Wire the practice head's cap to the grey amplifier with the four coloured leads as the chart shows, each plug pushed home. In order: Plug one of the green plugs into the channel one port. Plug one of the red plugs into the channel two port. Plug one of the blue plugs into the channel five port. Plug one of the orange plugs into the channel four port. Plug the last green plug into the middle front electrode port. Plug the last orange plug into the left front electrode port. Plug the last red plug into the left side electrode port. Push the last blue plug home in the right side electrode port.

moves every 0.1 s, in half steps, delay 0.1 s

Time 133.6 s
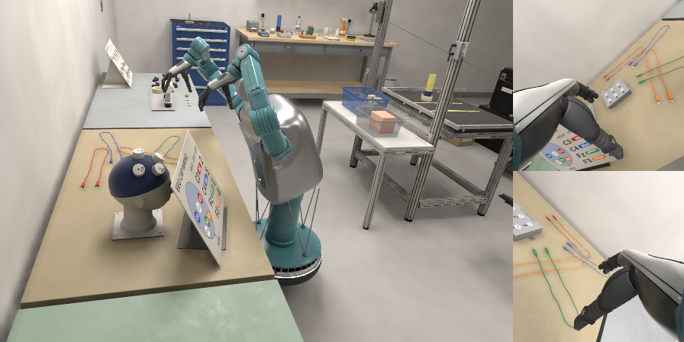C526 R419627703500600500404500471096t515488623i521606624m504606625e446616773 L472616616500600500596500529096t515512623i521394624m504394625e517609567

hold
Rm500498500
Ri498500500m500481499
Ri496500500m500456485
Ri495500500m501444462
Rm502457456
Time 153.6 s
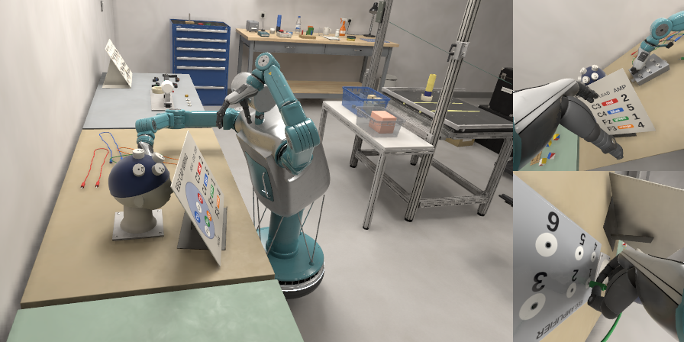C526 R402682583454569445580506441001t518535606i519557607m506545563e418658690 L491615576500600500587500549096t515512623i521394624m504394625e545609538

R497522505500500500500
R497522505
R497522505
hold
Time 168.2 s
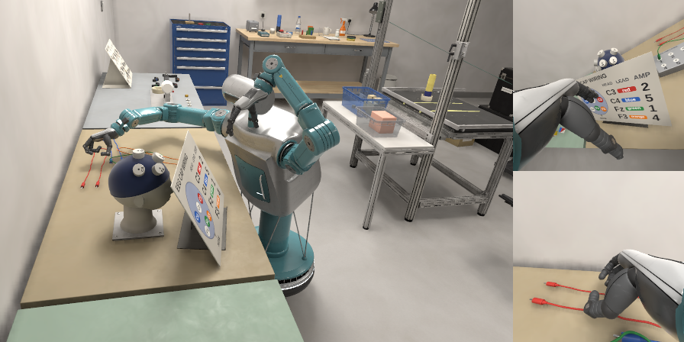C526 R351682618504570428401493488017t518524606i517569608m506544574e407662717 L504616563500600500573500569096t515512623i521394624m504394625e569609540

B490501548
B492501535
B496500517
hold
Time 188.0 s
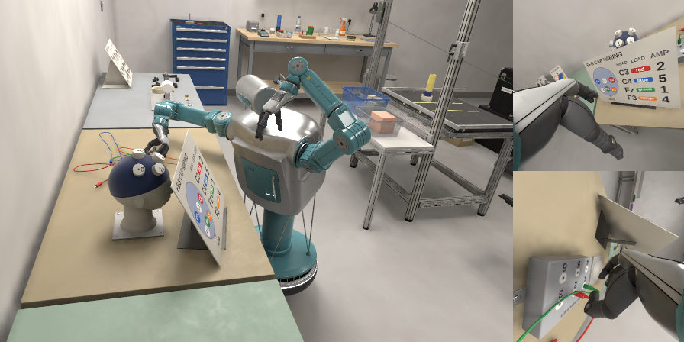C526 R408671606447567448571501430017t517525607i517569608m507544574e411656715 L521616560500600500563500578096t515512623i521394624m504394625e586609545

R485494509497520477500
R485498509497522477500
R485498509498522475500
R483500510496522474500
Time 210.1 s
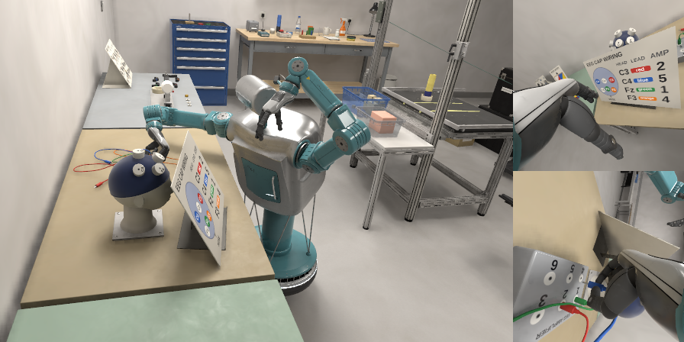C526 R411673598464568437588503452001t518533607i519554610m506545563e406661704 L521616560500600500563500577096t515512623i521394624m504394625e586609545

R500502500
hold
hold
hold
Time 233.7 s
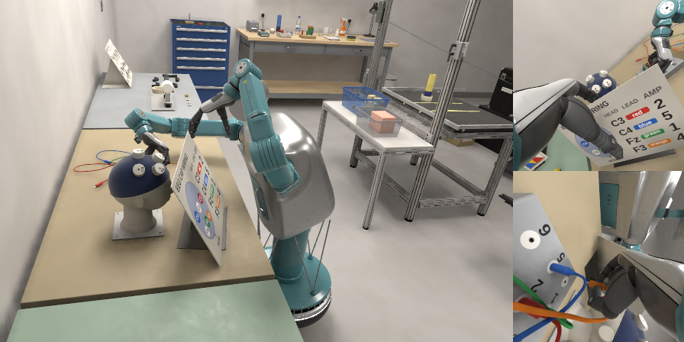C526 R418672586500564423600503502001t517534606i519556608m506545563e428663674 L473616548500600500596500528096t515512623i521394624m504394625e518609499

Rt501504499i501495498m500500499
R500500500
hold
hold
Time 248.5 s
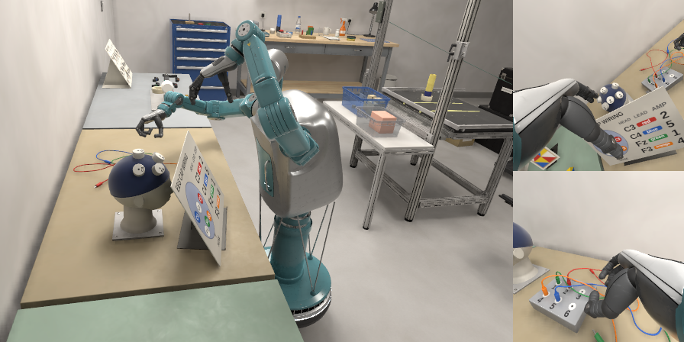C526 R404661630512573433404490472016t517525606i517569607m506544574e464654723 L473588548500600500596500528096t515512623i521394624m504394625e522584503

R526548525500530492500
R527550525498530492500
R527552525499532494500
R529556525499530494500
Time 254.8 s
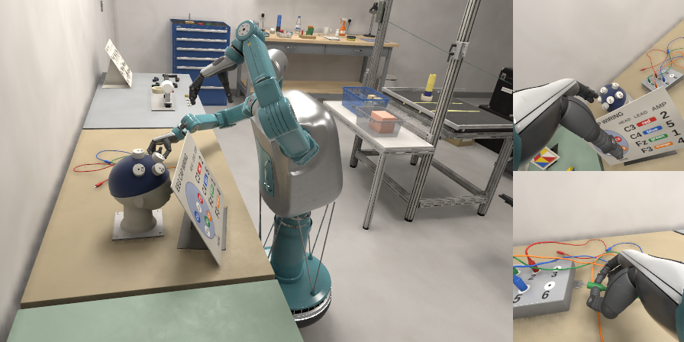C526 R407684636487572432402500519001t518533607i520554610m506545563e475665726 L473588548500600500596500528096t515512623i521394624m504394625e522584503

R483410538e489440525
R484404540e491438524
R482402540
R478406541502498502500
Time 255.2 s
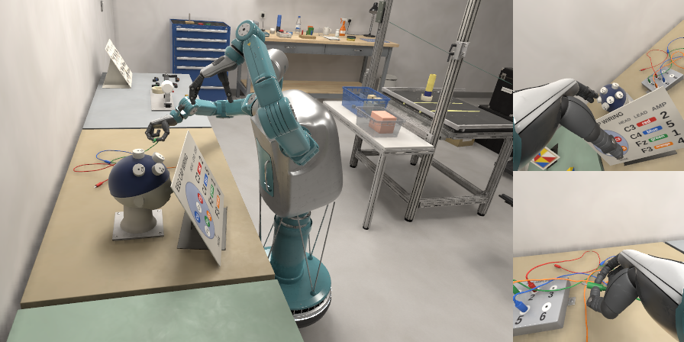C526 R403664645487572432402501520001t518533607i520554610m506545563e472651732 L473588548500600500596500528096t515512623i521394624m504394625e522584503

R474406542505498503500
R468408545507498507500
R467412548510498508500
R466414552512498510500
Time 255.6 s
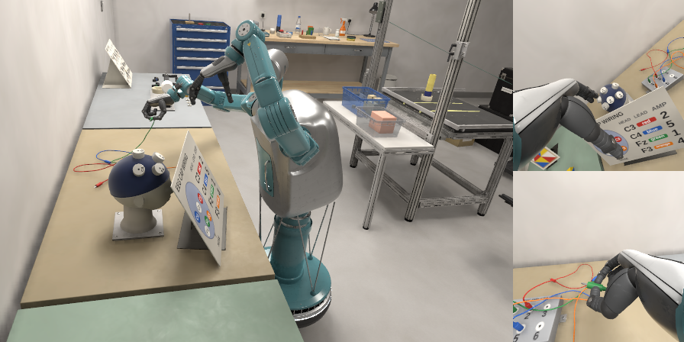C526 R397644655486575435402497518001t518533607i520554610m506545563e469643731 L473588548500600500596500528096t515512623i521394624m504394625e522584503

R462418555516500511500
R463424559520502510500
R464430562522504510500t500504497
R467436568524508509500t500503497
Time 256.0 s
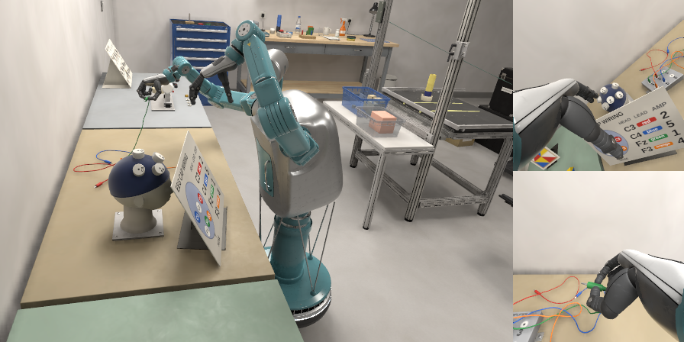C526 R390628666481580444402489517002t518533607i520554610m506545563e465639729 L473588548500600500596500528096t515512623i521394624m504394625e522584503

R469444569524510509500t500504497
R473452571526512507500t500505497i501489493
R479460569526516507500t500504497i501490494
R483468569526518505500t500505496i501489493
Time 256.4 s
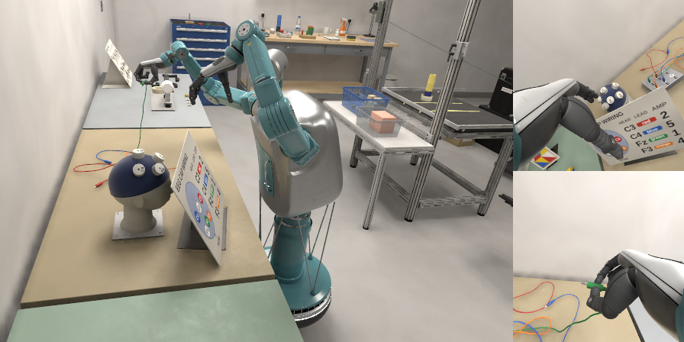C526 R383615684473589463404479521001t518533608i520554610m506545563e460630726 L473588548500600500596500528096t515512623i521394624m504394625e522584503

R485474566525518503500t500506496i500488492
R488480553521516502500t500503497i500490494
R493488538515514501500t500504497
R496496521508508500500t500503497
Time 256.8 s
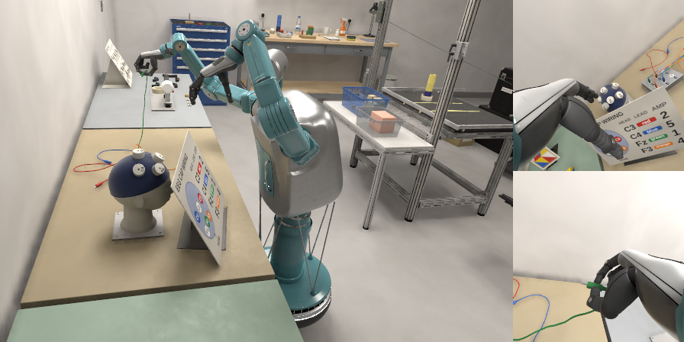C526 R380610696468593480408474528001t518533608i521554610m506545563e460627725 L473588548500600500596500528096t515512623i521394624m504394625e522584503

hold
R500500500
hold
hold
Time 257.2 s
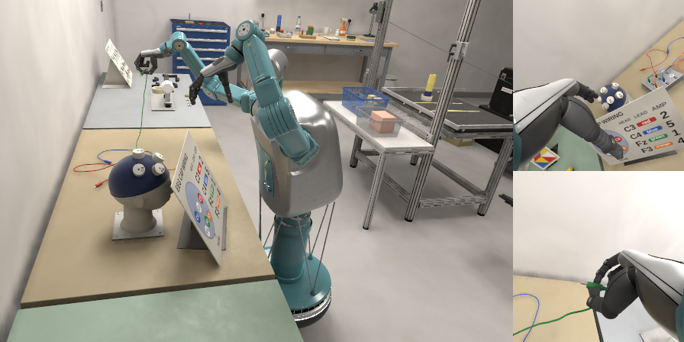C526 R380610699467593484409473530002t518533608i521554610m506545563e460626725 L473588548500600500596500528096t515512623i521394624m504394625e522584503

hold
hold
hold
hold
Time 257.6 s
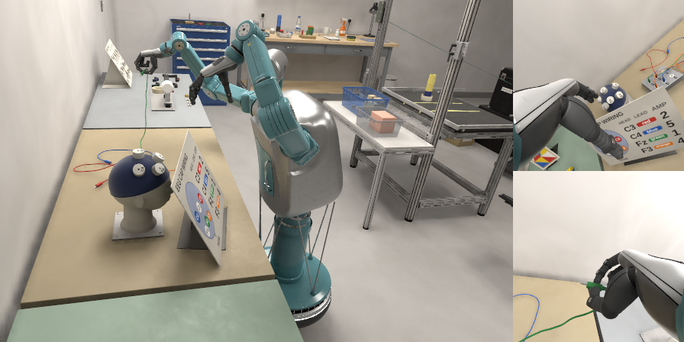C526 R380610699467593484409473530002t518533608i521554610m506545563e460626725 L473588548500600500596500528096t515512623i521394624m504394625e522584503

B500502500
B500507501
B500513501
B499518501
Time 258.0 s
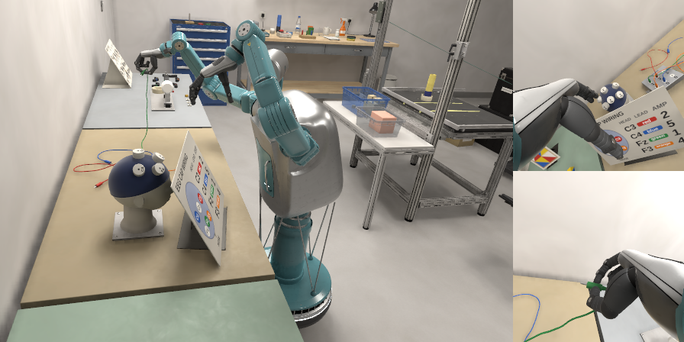C526 R380610698467593484409473530002t518533608i521554610m506545563e460626724 L474588547500600500596500528096t515512623i521394624m504394625e523584502

B499524501
B499529502
Rt501503497 B499534502
B499538502
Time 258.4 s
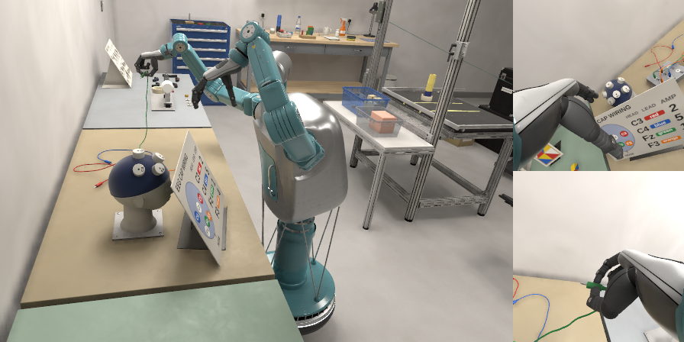C526 R383610687467593484408473530002t518533608i521554610m506545563e463626713 L477588537500600500596500529096t515512623i521394624m504394625e526584492

B499543502
B499547503
B499551503
B498555503
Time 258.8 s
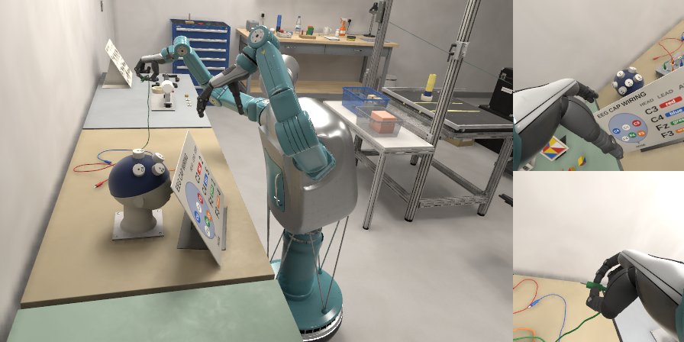C526 R390610665467593484408473529002t519532607i521554610m506545563e469626689 L485588515500600500595500530096t515512623i521394624m504394625e536584468

B498559503
B498561504
B498564504
B498566504
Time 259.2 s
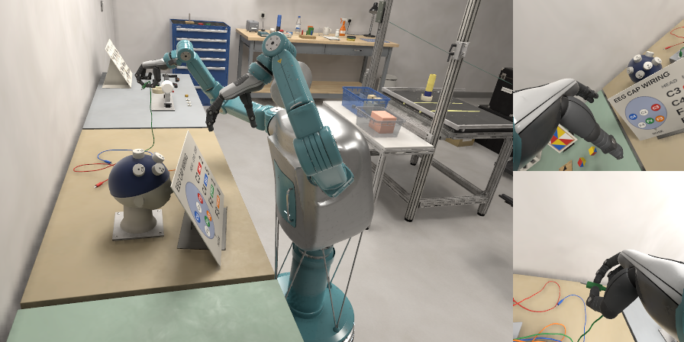C526 R398610637468593484408473528002t519532607i521554610m506545563e478626662 L495588489500600500595500531096t515512623i521394624m504394625e546584441

B499568504
B498570504
B498571504
B498571504
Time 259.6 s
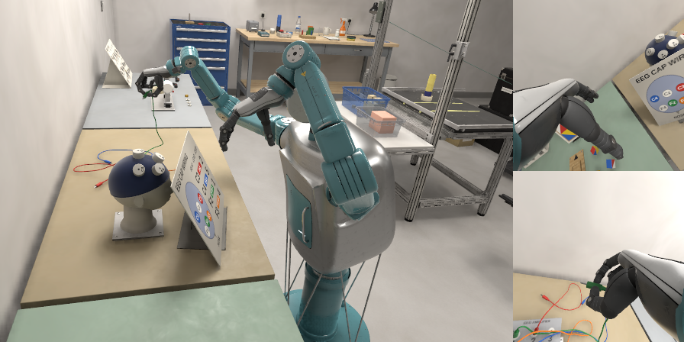C526 R406610610468593483408473527002t519532607i521554610m506545563e484626639 L504588462500600500595500532096t515512623i521394624m504394625e555584419

B498571504
B498572504
B498571504
B498570504
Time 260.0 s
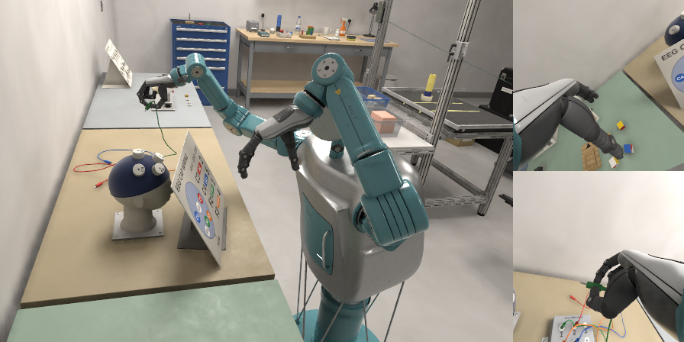C526 R416610577468593483407473526002t519532607i521554610m506545563e494626607 L517588431500600500594500533096t515512623i521394624m504394625e568584388

B498568504
B498567504
B498565504
B498562504
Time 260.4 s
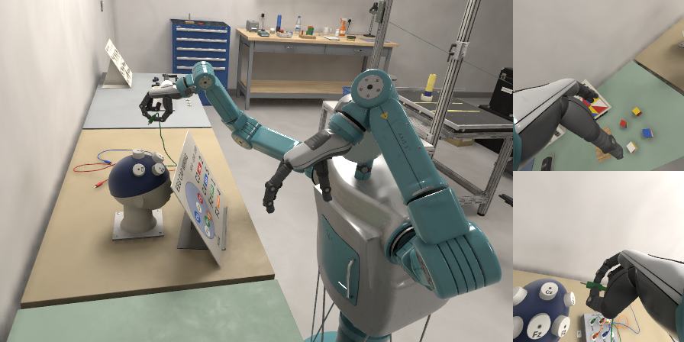C526 R428610542468593482407473524002t519532607i521554610m506545563e507626570 L530588397500600500594500534096t515512623i521394624m504394625e584584352

B498559503
B499555503
B499552503
B499548503
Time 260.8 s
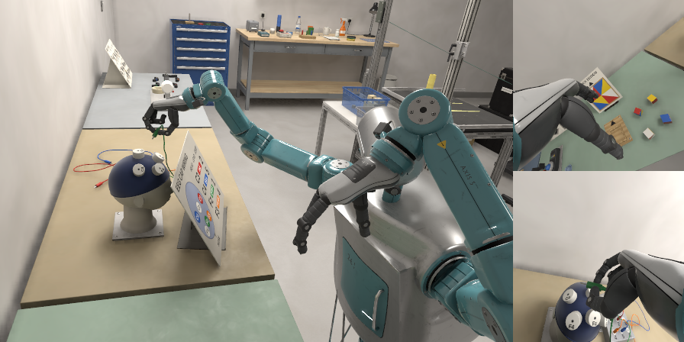C526 R437610516468593482407473523002t519532607i521554610m506545563e515626545 L541588372500600500594500535096t515512623i521394624m504394625e594584328

B499544503
B499539502
B499534502
B499530502
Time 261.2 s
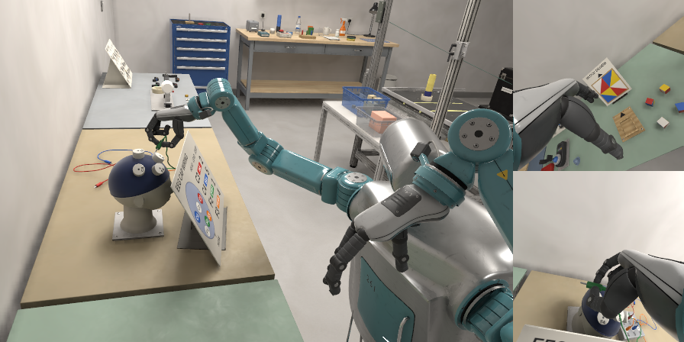C526 R444610497468593482407473523002t519532607i521554610m506545563e521626528 L549588354500600500593500536096t515512623i521394624m504394625e602584311

B499525501
B499519501
B500514501
B500509501
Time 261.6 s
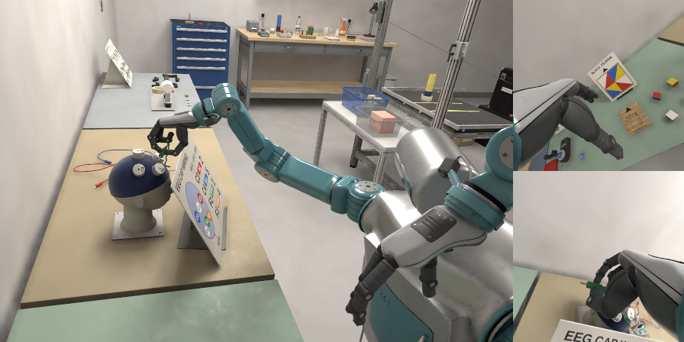C526 R448610486469593482406473522002t519532607i521554610m506545563e525626519 L553588344500600500593500536096t515512623i521394624m504394625e606584303

hold
hold
hold
hold
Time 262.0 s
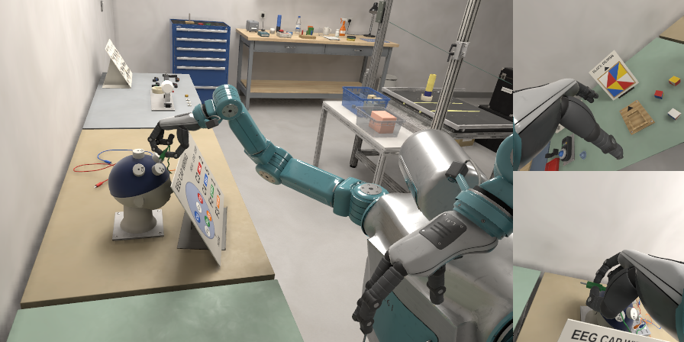C526 R448610485469593482406473522002t519532607i521554610m506545563e525626518 L554588343500600500593500537096t515512623i521394624m504394625e606584302

hold
hold
hold
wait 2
E491500
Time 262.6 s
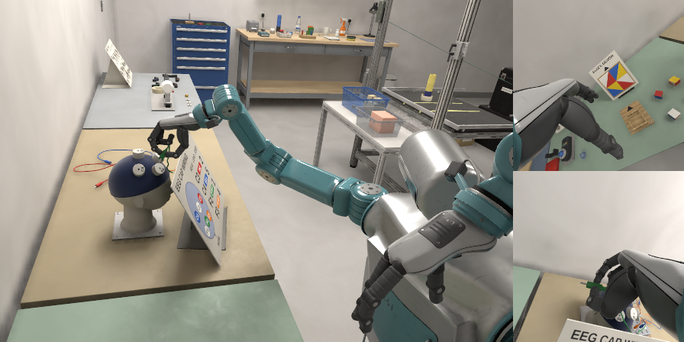C526 R448610485469593482406473522002t519532607i521554610m506545563e525626518 L554588343500600500593500537096t515512623i521394624m504394625e606584302

E469500
E441500
E424500
E428500
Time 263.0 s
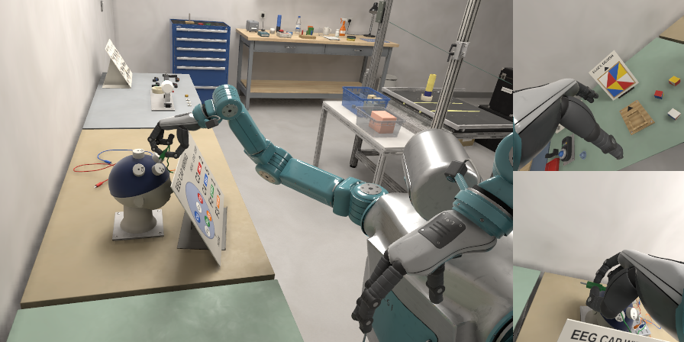C526 R448610485469593482406473522002t519532607i521554610m506545563e525626518 L554588343500600500593500537096t515512623i521394624m504394625e606584302

E452500
hold
hold
hold
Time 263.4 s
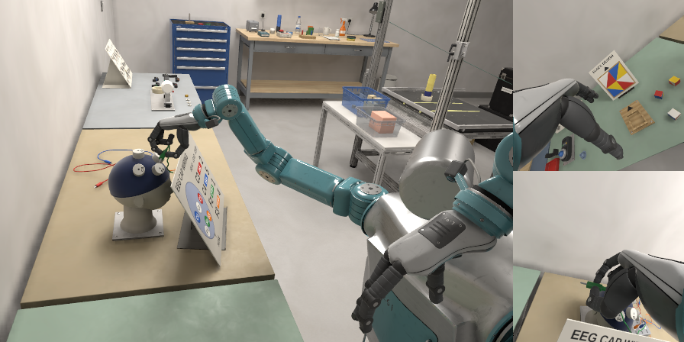C526 R448610485469593482406473522002t519532607i521554610m506545563e525626518 L554588343500600500593500537096t515512623i521394624m504394625e606584302

hold
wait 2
R497496515504506500500
R494494532512512501500
R491494548518518500500
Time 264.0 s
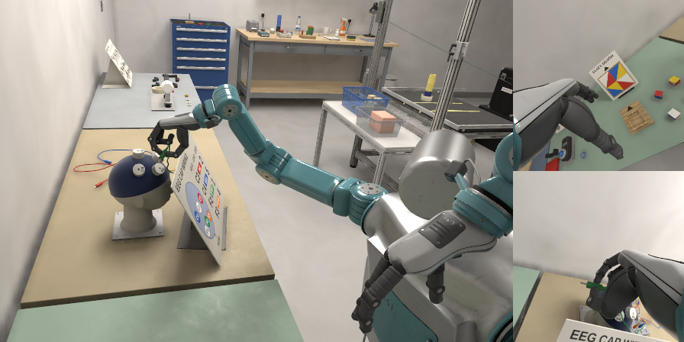C526 R448610486468593483407473523002t519532607i521554610m506545563e525626518 L554588343500600500593500537096t515512623i521394624m504394625e606584302

R490494555520522499500
R490496559520524496500
R492498558520524496500
R494502557518526495500t500504497i499489493
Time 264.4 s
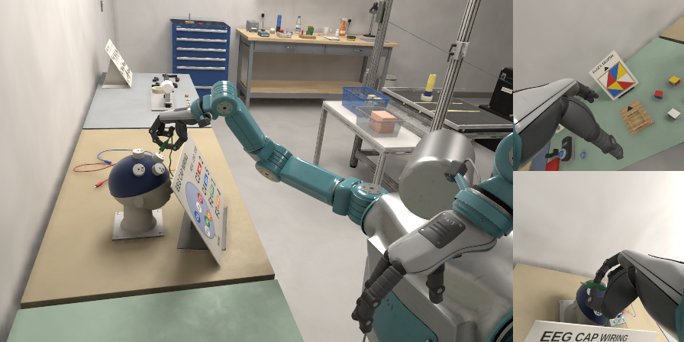C526 R446609498469595501410470533002t519532607i521554610m506545563e524623517 L554588343500600500593500537096t515512623i521394624m504394625e606584302

R494506557518528495500t500503497i499490493
R496508556517528493500
R498510556516528492500
R498514556514528493500t501504497i496490493
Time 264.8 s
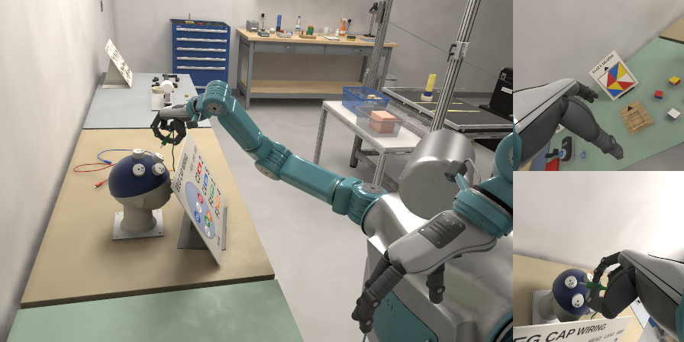C526 R445610512475595519417469547002t519532608i525553610m506545563e524622516 L554588343500600500593500537096t515512623i521394624m504394625e606584302

R497516554514528493500t502505496
R497518554511528492500
R497520554509528491500t499504498i500500499
R496524552509528491500t498505498i500500499
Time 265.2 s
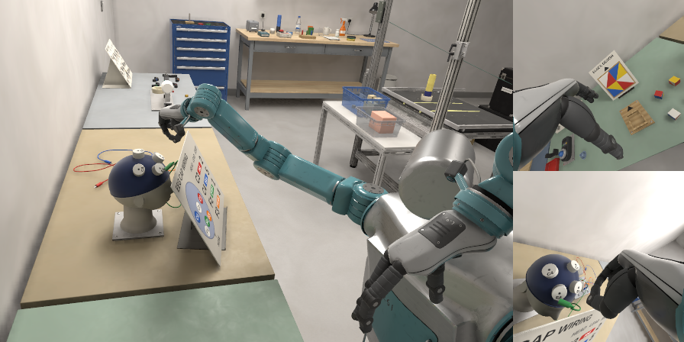C526 R445613524487594532426469560000t520535605i520546605m506545563e523621514 L554588343500600500593500537096t515512623i521394624m504394625e606584302

R495528550509528491500t498506498i500498499
R493532547507526492500i501497498
R491532539505524493500t500506497i501495497
R491528521504514495500t501507496
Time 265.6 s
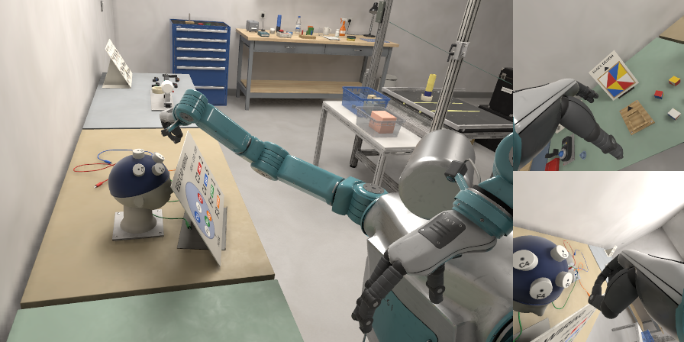C526 R445619535501593538438471573000t518537605i520548606m506545563e520620511 L554588343500600500593500537096t515512623i521394624m504394625e606584302

R490520503t500502499i499498499m500501498
R493512499t500499501i499501501
R497504499t500498501i500502501m500500501
Rt500499500m500499504
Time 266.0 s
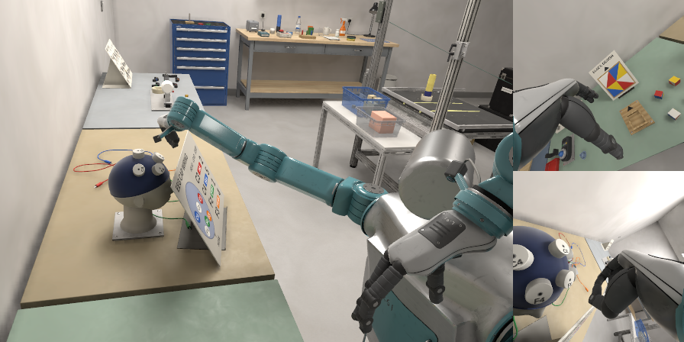C526 R443623538505592539442471576000t518536606i520548607m506546561e519621508 L554588343500600500593500537096t515512623i521394624m504394625e606584302

Rm500499505
Rt500504498i500496498m500499504
Rt501507497i501493496m500500501
Rt501508496m500500498
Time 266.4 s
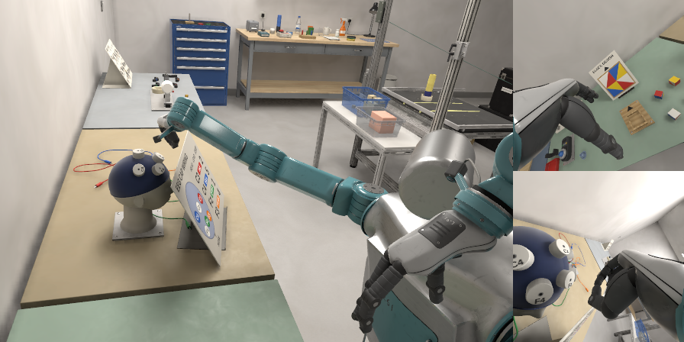C526 R443623538505592539442470576000t518536605i520549607m506544566e519621508 L554588343500600500593500537096t515512623i521394624m504394625e606584302

Rt501505498i501496498m500500497
R500498500t500502499i500499499m500500498
R500492500t500498500i500504500m500500501
R501486502501500497500t499494499i498514501m500500506
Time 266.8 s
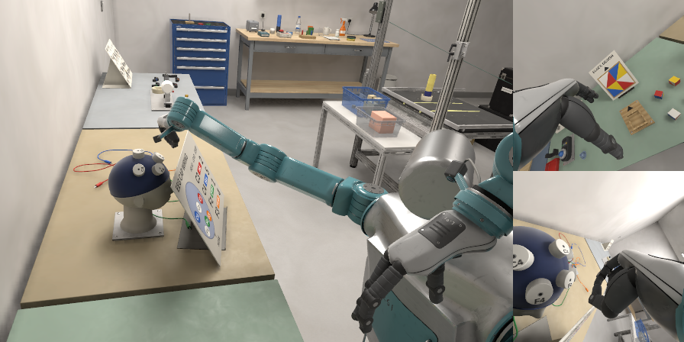C526 R443623538505592539442470576000t518537605i520548606m507544564e519621508 L554588343500600500593500537096t515512623i521394624m504394625e606584302

R501478511498494496500t499488502i497520502m500499509
R504474520495486496500i497517502m500499508
R509476529495480494500t500492502
R510480531495478494500t500497500i499503499
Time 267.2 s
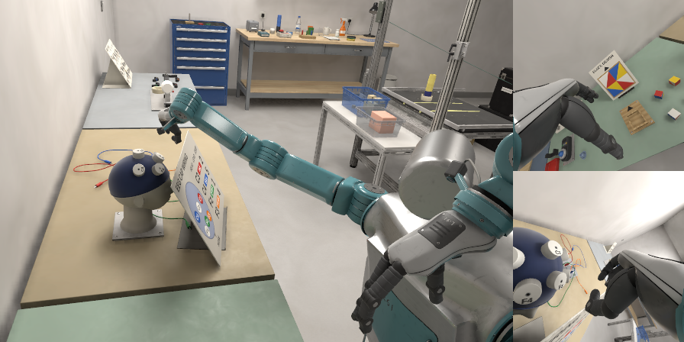C526 R444618542505593537434475571015t517526607i517568608m507543573e520617509 L554588343500600500593500537096t515512623i521394624m504394625e606584302

R504488520496486497500
R501496506499494498500
hold
hold
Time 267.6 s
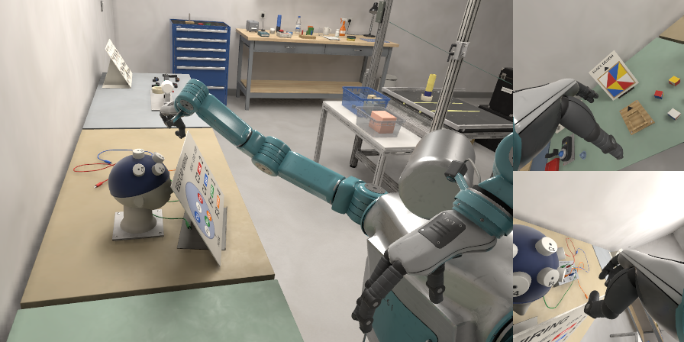C526 R445616544504593536429477567016t517525606i517569607m507543574e521616511 L554588343500600500593500537096t515512623i521394624m504394625e606584302

hold
B500496500
B500490501
B500484501
B500478501
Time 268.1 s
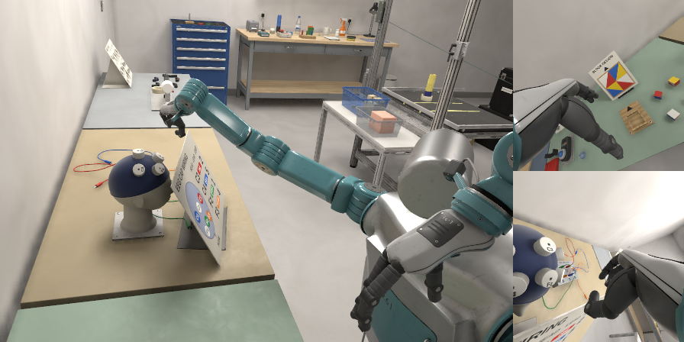C526 R444616546504593536429477567016t517525606i517569607m507543574e520616514 L553588345500600500593500537096t515512623i521394624m504394625e605584305

B499471502
B499465503
B500460503
B500455503
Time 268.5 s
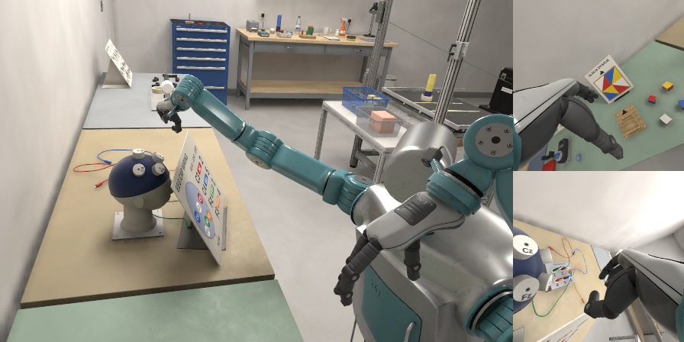C526 R438616558504593536429477566016t517525606i517569607m507543574e514616528 L549588358500600500593500537096t515512623i521394624m504394625e601584319

B499449504
B499445504
B499441504
B500438504
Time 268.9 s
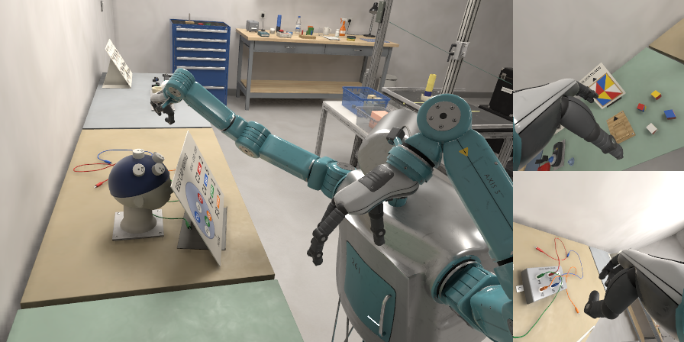C526 R430616575503593536428477566016t517525606i517569607m507543574e506616543 L542588376500600500592500538096t515512623i521394624m504394625e596584336

B500435505
B499433505
B499432505
B499430505
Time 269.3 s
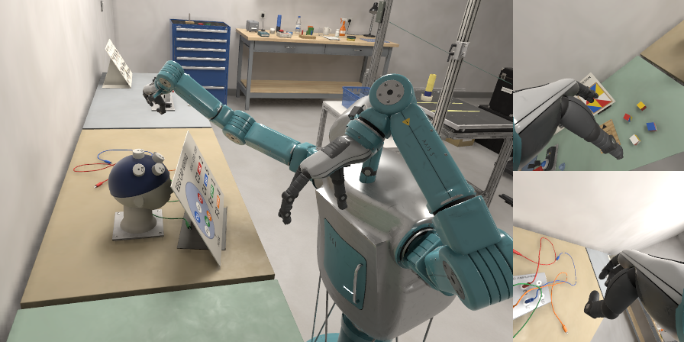C526 R415616602503593536427477564016t517525606i517569607m507543574e491616575 L531588405500600500592500540096t515512623i521394624m504394625e584584369

B499429505
B499430505
B500431505
B500432505
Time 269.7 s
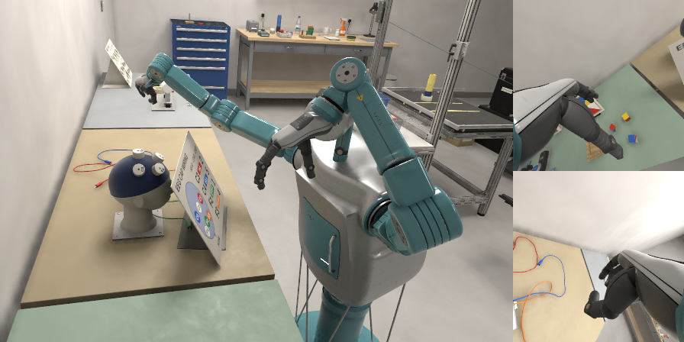C526 R403616625502593536426477563016t517525606i517569607m507543574e481616596 L522588430500600500591500541096t515512623i521394624m504394625e576584391

B499433505
B499436505
B499439504
B499443504
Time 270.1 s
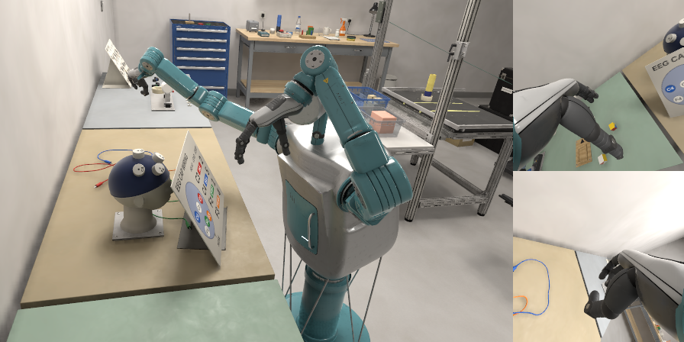C526 R387616652502593536425477562016t517525606i517569607m507543574e464616627 L510588459500600500590500543096t515512623i521394624m504394625e564584424

R500500500 B500447504
B500452504
B499457503
B499462502
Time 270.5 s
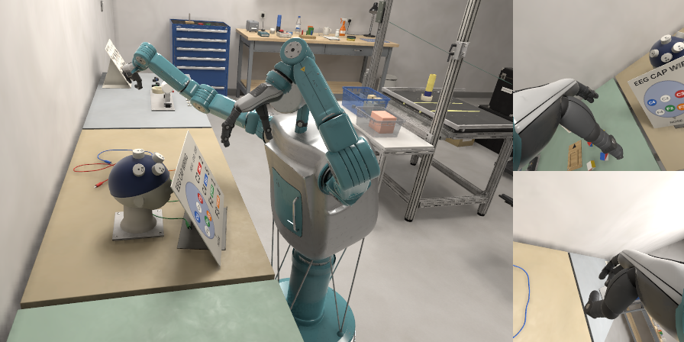C526 R376617671501593536424477561016t517525606i517569607m507543574e454616646 L501588479500600500590500544096t515512623i521394624m504394625e556584444

B500468502
B500474502
B500480502
B500486501
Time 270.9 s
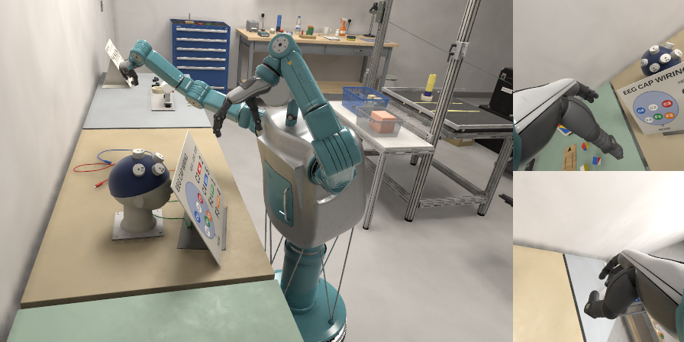C526 R370617682501593536424477561016t517525606i517569607m507543574e449616656 L495588491500600500590500544096t515512623i521394624m504394625e551584455

B500493500
hold
hold
hold
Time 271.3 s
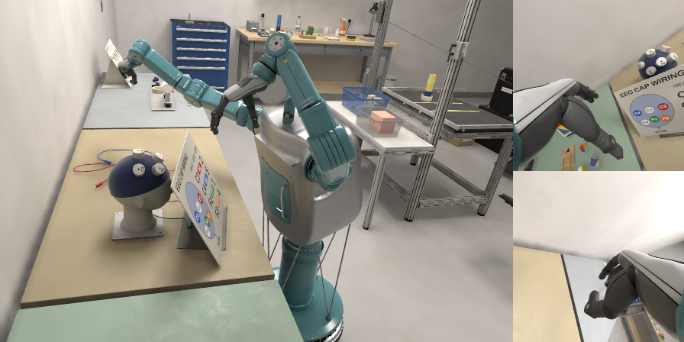C526 R369616684501593536424477561016t517525606i517569607m507543574e448616658 L494588493500600500590500544096t515512623i521394624m504394625e550584457

hold
R502496510499492498500
R505490517498484496500
R510488524498476494500
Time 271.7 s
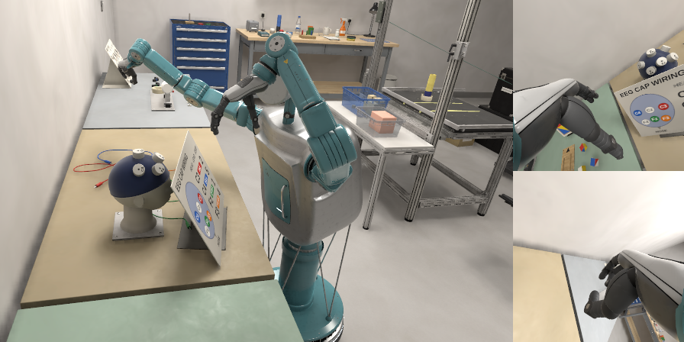C526 R369616686501593536421478558016t517525606i517569607m507543574e449616659 L495588493500600500590500544096t515512623i521394624m504394625e550584456

R510488524499470492500
R512492523501468491500
R515496520501466491500
R515498515503466492500
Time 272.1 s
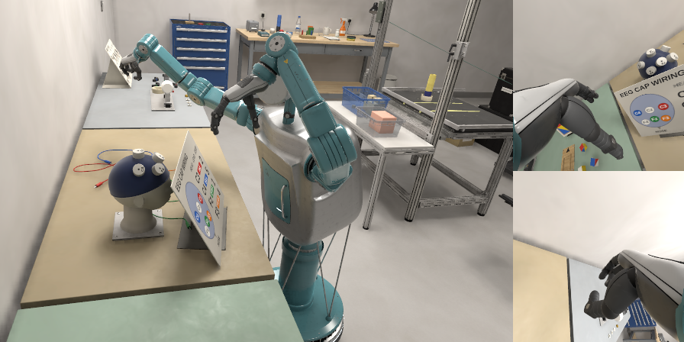C526 R372614690498593536409483539016t517525606i517569607m507543574e452616665 L495588493500600500590500544096t515512623i521394624m504394625e550584457

R515500511503466492500
R518502506503466492500
R519504503503466492500
R519506499506466493500
